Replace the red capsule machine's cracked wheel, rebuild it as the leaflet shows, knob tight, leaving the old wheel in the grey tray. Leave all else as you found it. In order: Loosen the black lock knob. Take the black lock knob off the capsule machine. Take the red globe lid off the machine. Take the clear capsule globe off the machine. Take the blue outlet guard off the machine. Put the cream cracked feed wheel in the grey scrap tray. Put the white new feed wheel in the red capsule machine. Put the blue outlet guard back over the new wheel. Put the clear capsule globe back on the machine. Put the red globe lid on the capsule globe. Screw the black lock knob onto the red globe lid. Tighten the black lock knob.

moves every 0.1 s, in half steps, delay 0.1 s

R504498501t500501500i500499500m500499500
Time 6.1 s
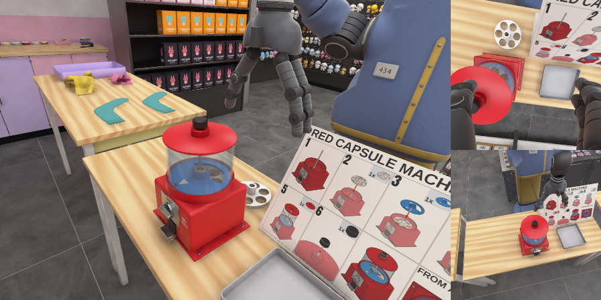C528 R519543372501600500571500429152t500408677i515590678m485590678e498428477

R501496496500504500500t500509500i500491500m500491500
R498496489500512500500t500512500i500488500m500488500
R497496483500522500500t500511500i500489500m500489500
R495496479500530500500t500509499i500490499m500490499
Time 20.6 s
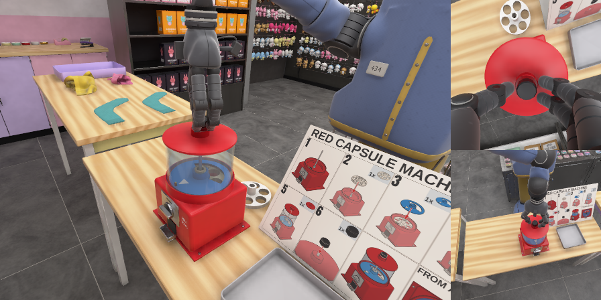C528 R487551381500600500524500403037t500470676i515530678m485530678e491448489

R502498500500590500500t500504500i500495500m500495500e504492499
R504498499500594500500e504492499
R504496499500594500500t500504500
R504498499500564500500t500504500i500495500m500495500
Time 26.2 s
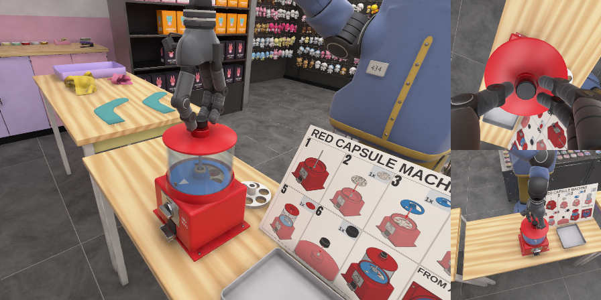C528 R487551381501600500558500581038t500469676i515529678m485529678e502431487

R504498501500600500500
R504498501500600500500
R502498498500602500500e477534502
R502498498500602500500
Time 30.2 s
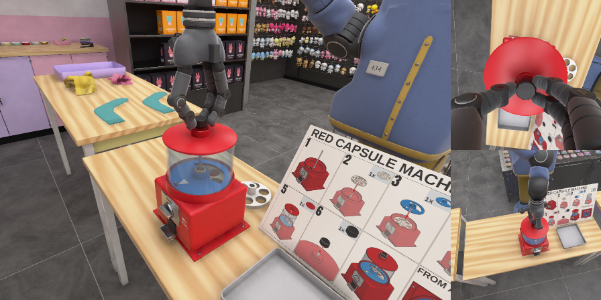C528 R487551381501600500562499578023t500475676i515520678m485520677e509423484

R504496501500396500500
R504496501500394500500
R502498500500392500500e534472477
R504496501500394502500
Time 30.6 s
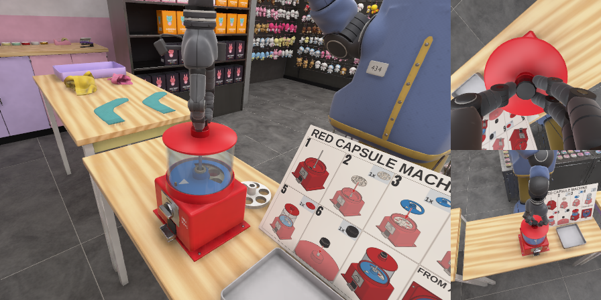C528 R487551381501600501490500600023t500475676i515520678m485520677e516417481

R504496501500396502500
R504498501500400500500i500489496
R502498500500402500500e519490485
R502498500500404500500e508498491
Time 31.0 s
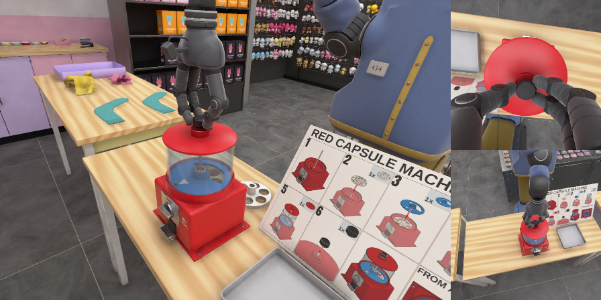C528 R487551381500600501424500565023t500475676i515520678m485520677e524410476

R504498501500412500500t500510497i500492497m500495498e499504496
R504498501500444500500t500503499i500498499m500498499
Rt500499500i500501500m500501500
Rt500497500i500502500m500502500
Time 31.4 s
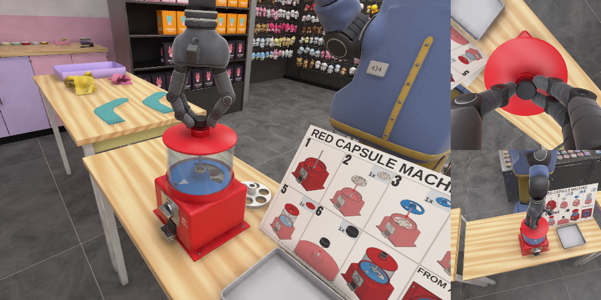C528 R487551381500600500401500513023t500475676i515521678m485520677e526409476

R502498498m500502500
Ri500501500
R502498498500510500500t500496500i500506500m500505500e479516505
R504496499500548500500i500507500m500506500e439546527
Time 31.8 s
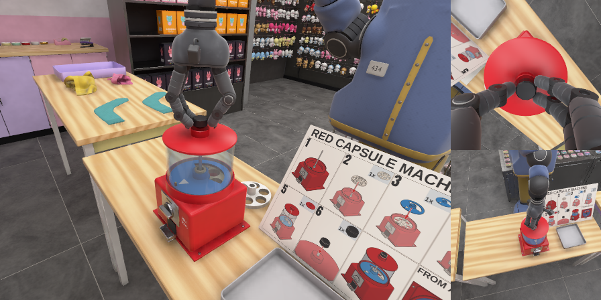C528 R487551381500600500401500512029t500472676i515523678m485523677e526409476

R502496500500586500500t500498500m500506501
R500500502500604500500
R504498499500608500500
R507496497500608500500
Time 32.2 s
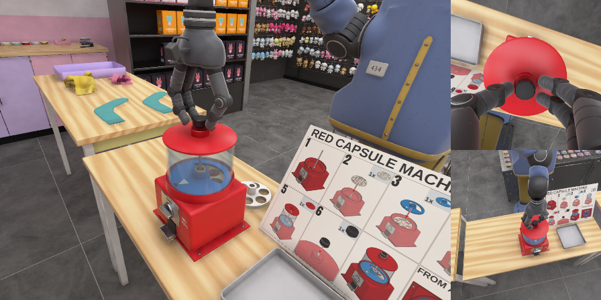C528 R487551381500600500426500567038t500469676i515529678m485529678e515417481

R504496499500604500500
R502498500500602500500
R502498500500602500500
R502498498500602500500e471534503
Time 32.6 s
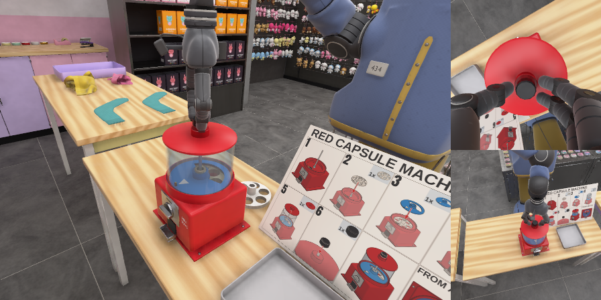C528 R487551381500600500493500600038t500469676i515529678m485529678e507425485

R502498498500602500500
R504498499500602500500
R504498501500602500500e475532504
R502498500500602500500
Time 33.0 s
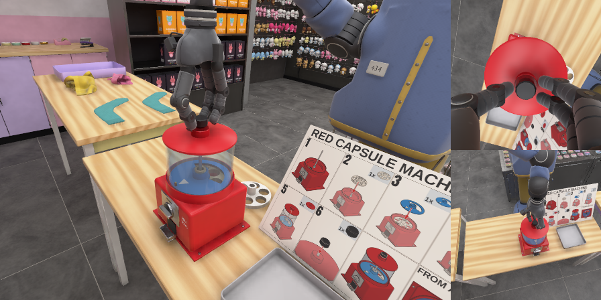C528 R487551381500600500562500578038t500469676i515529678m485529678e502431487

R504498499500604500500
R504498499500604500500e479532503
R502498498500602500500
R502496498500602500500
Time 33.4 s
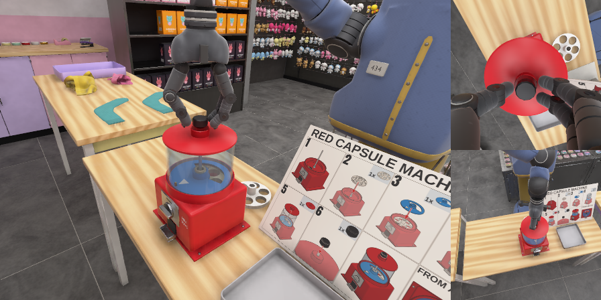C528 R487551381500600500599500515038t500469676i515529678m485529678e497437488

R502498500500604498500e481530503
R502498500498602500500
R504496499500602500500t500505500i500495500m500495500
R504498499500600500500e484528497
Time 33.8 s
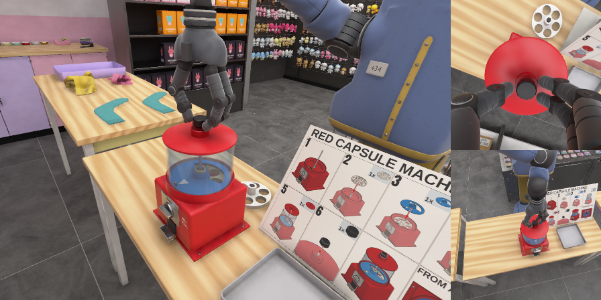C528 R487551381500600499582499443038t500469676i515529678m485529678e494443489

R502498498500586500500m500495500
R504498501500550500500t500499500i500495500m500495500
Ri500495500m500495500
R504496501500502500500i500495500m500495500
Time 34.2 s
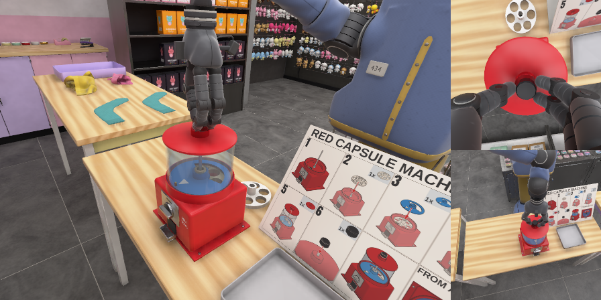C528 R487551381500600500545500411029t500472677i515524678m485523678e491447489

Ri500495500m500495500
Rt500501500i500499500m500499500
Rt500505499i500497499m500496499
Rt500510497i500493497m500493497
R502498500500484500500t500515495i500489495m500489495e509486497
R504498499500448500500t500513496i500489496e517472495
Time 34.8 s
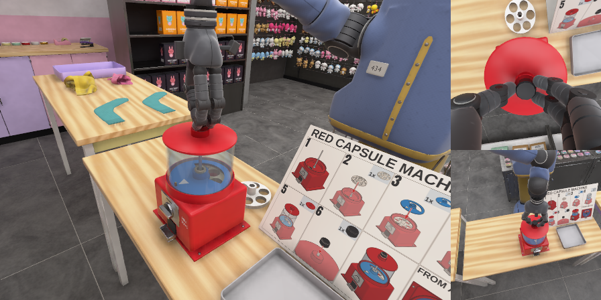C528 R487551381500600500546499411024t500474676i515520678m485520678e491447489

R504496499500416502500t500513496i500488496m500488496
R504494499500402502500
R502496500502398500500i500489497e515476492
R502496500502398500500
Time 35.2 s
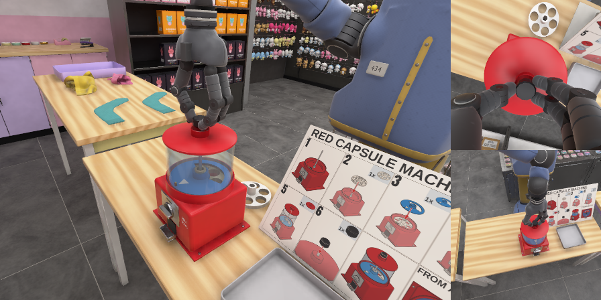C528 R487551381500600499588499452023t500474676i515519677m485519678e494442489

R504494499500398502500e519472493
R504496501500398500500
R502494500500398500500
R502494498500396500500e520474489
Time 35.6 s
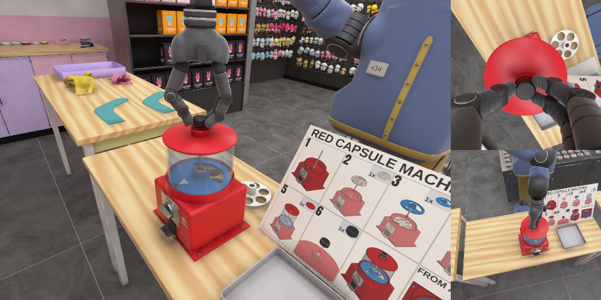C528 R487551381501600500597499525023t500474676i515519678m485519678e499435488

R504494501500398502500
R504494499500396502500
R504494499500398500500e524472488
R502494498500398500500
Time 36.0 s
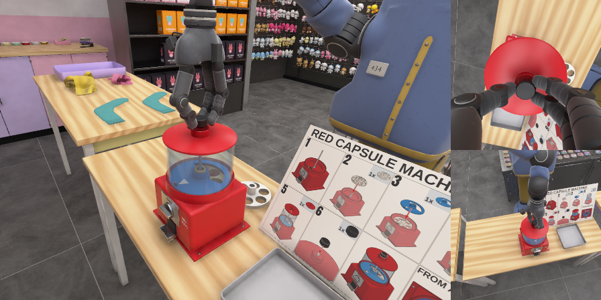C528 R487551381501600500553499585023t500474676i515519678m485519678e503429486

R504494499500398502500
R504494499500396502500e529472486
R504494499500396500500
R504494499500394500500
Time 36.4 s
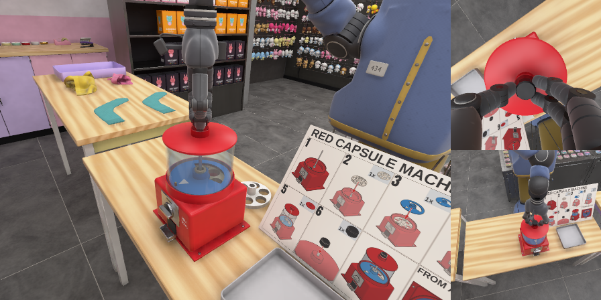C528 R487551381500600501482499598023t500474676i515520678m485519678e510422484

R504494499500392500500e531470483
R504494501500392502500
R504494501500392502500
R504496501500394500500
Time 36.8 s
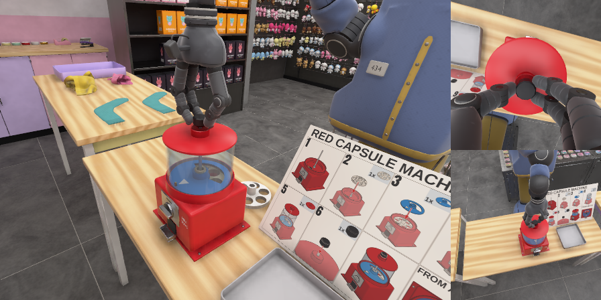C528 R487550381500600500417499556023t500474676i515520678m485519678e517415480

R502498500500416500500e528482480
R502498498500456500500
hold
Rt500511496i500491496m500491497
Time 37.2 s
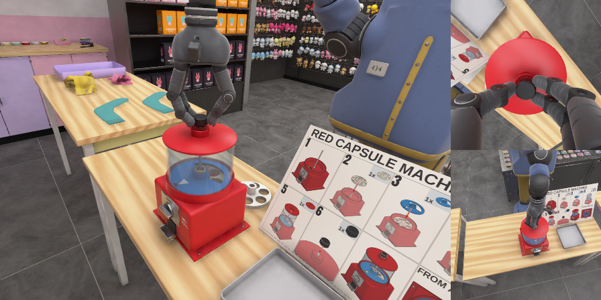C528 R487550381500600500401500512023t500474676i515520678m485519678e524410477

Rt500510497i500492497m500492498
Rt500509497m500493498
hold
Rm500492497
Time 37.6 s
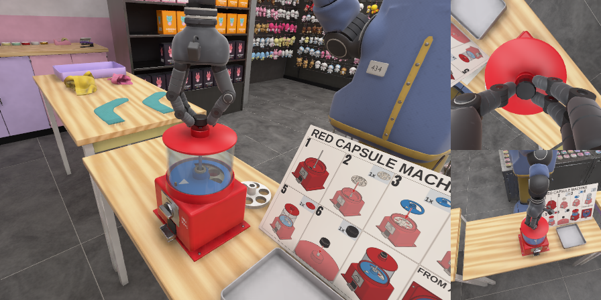C528 R487550381500600500401500512023t500474676i515520678m485519678e523411478

hold
R504498501
hold
hold
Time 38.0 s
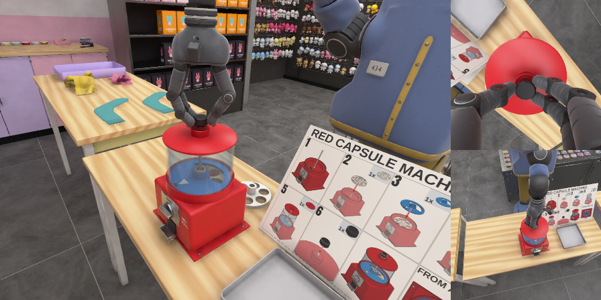C528 R487550381500600500401500512023t500474676i515520678m485519678e523411478

R504476499t500511496i500491497m500491497e491506507
R500456500500502500500t500509497i500492497m500492497e483510519
R481444507500510500500e469520529
R457448515500520500500t500510497e456534531
